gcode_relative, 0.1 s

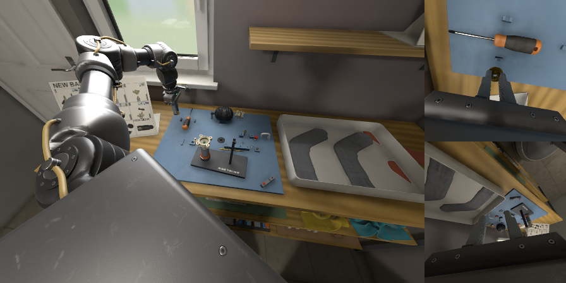R 541 -244 1098, 6 55 -83, -99 11 0, 38. L 472 634 901, 0 1 -100, -87 -50 -1, 16. Base. Head 41 50. Camera 109 51 1399, 49 42 -76, 65 -76 0

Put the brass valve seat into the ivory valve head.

T2 G91 G1 X-5.8 Y-20.2 Z11.8 A0.1 B0.0 C-0.2 S12.1
